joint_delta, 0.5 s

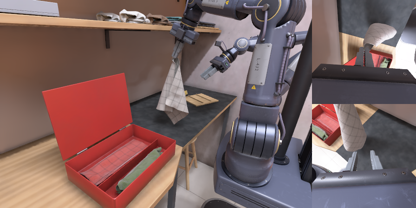R joints -19 -26 -5 130 4 38 -35, 343 -146 268, 57 48 -67, 64 -77 0, 33. L joints 97 -28 123 72 -4 81 -63, 437 10 379, 38 0 -93, -93 1 -38, 2. Torso joints 441. Base. Camera 56 736 471, 51 -77 -38, -83 -56 2

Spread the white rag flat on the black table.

L500500500500500500500498 B500500500
